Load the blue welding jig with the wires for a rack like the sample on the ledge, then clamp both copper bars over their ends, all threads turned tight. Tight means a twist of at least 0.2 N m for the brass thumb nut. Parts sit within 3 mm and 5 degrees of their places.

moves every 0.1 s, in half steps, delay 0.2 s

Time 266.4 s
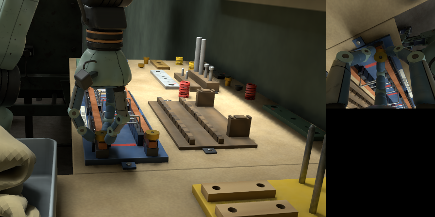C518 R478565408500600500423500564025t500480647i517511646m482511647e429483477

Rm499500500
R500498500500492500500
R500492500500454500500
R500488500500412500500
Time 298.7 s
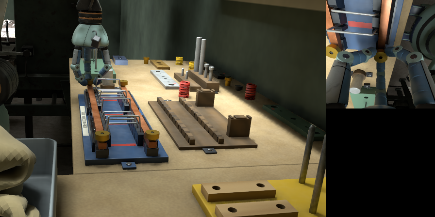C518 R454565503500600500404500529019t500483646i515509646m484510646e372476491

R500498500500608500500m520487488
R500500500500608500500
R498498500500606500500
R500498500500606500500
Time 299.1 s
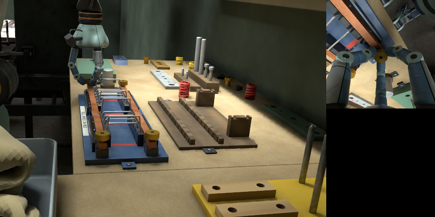C518 R454565503500600500455500589019t500483646i515509646m484510646e372476491

R500500500500608500500
R500500500500610500500
R500498500502610500500
R500498500502608500500
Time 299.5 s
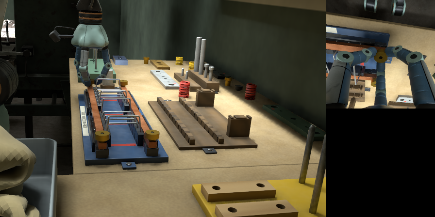C518 R454565503500600500524500597019t500483646i515509646m484510646e372476491

R500500500500608500500
R500500500500608500500
R500498500500608500500
R500500500500608500500
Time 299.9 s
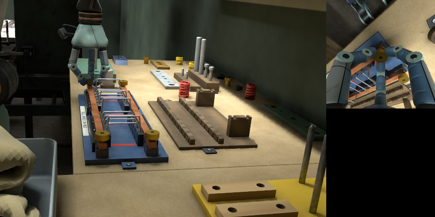C518 R454565503500600500592500540019t500483646i515509646m484510646e372476491

R500500500500608500500
R500498500500610500500
R500500500500608500500
R500500500500608500500
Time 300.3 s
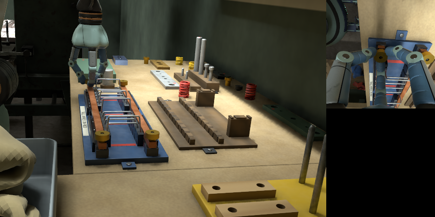C518 R454565503500600500592500460019t500483646i515509646m484510646e372476491

R500500498500608500500
R500500498500608500500
R500500500500608498500
R500500500500608498500i478489487m519487488
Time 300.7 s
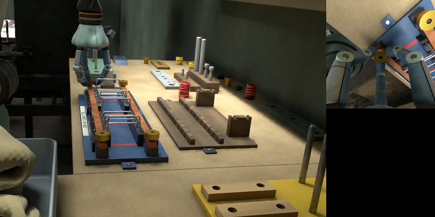C518 R454565503500600500534500406019t500483646i515508646m485509646e372476491

R500500500500606500500
R500500500500608500500
R500500500500610500500
R500500500500608500500
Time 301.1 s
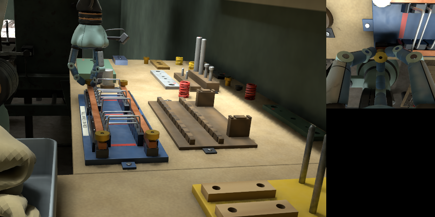C518 R454565503500600500454500411019t500483646i515509646m484509646e372476491

R500500500500600500500
R500500500500562500500
R500500500500522500500
R500500500500504500500
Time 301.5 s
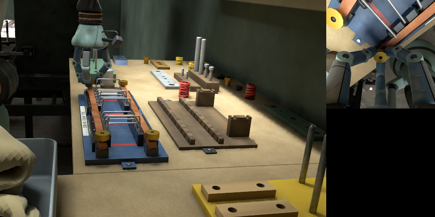C518 R454565503500600500410500456019t500483646i515509646m484509646e372476491

hold
Rt500512494i484491491m515490492
Rt500504498i494497497m505497497
Rt500499500i501500500m499500500
Rt500497500i503502500m498501500
Rt500497500m498501500
hold
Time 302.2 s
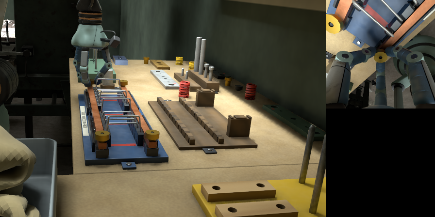C518 R454565503500600500408500460022t500481646i516510647m483510646e372476491

R500498500500492500500
R500492500500450500500t500499500i501501500
R500488500500406500500
R500486500500390500500t500499500i501500500
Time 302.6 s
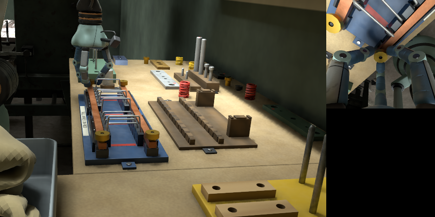C518 R454565503500600500412500453026t500479646i518511646m481511646e372476491

R500486500500386500500
R500492500500384500500m499500500
R500498500500382500500
R500500500500386500500
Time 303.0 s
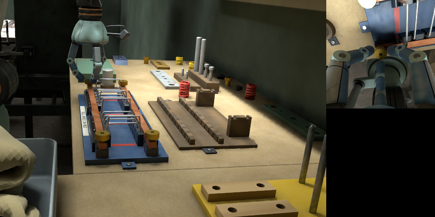C518 R454562503500600500476500403028t500478646i519511646m481511646e371477491

R500500500500384500500
R500500500500384500500
R500500500500384500500
R500500500498384500500
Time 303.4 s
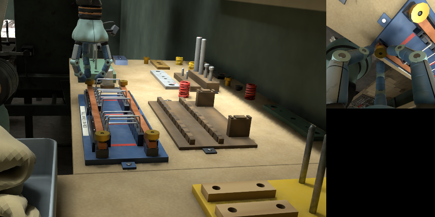C518 R454562503500600500560500420028t500478646i519511646m481511646e371477491

R500500500498384500500
R500500500500384502500
R500500500500384502500
R500500500500384500500
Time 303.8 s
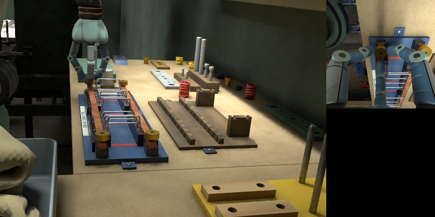C518 R454562503500600500600500495028t500478646i519511646m480511646e371477491

R500500500500384500500
R500500500500382500500
R500500500500384500500
R500500500500382500500
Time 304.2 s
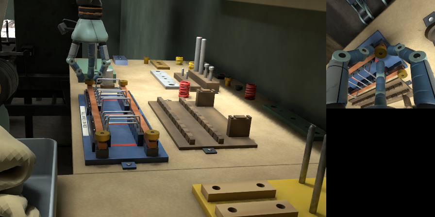C518 R454562503500600500568500574028t500478646i519511646m480511646e371477491

R500500500500384500500
R500500500500384500500
R500502500500384500500
R500506500500382500500
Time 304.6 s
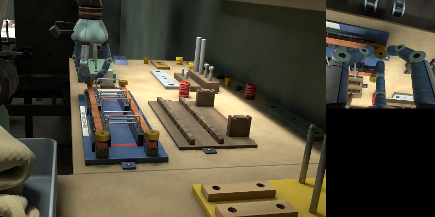C518 R454562503500600500486500599028t500478646i519511646m480511646e371477491

R500512500500382500500
R500514500500386500500
R500514500500394500500
R500508500500432498500
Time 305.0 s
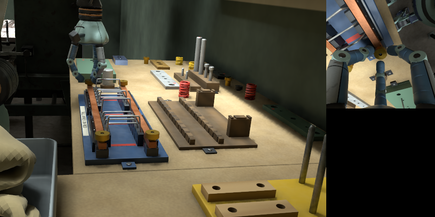C518 R454564503500600500414500552028t500478646i519511646m480511646e372476491

hold
R500500498500496500500
hold
R500500500
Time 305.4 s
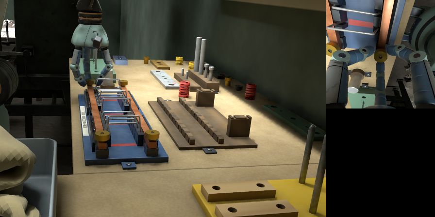C518 R454565503500600500401500513028t500478646i519511646m480511646e372476491

Rt500504500i496498500m504498500
hold
Rt500504500i496498500m504498500
Rt500499500i500499500m502499500
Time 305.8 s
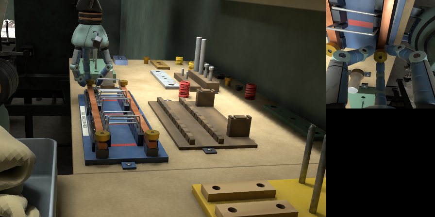C518 R454565503500600500401500513025t500480646i517510647m482510647e372476491

Rt500506497i492495496m508496496
Rt500512494i484491491m516491491
R500500500500508500500t500515493i481490489m518490489
R500500500500546500500t500511495i485492492m514492492
R500500500500586500500
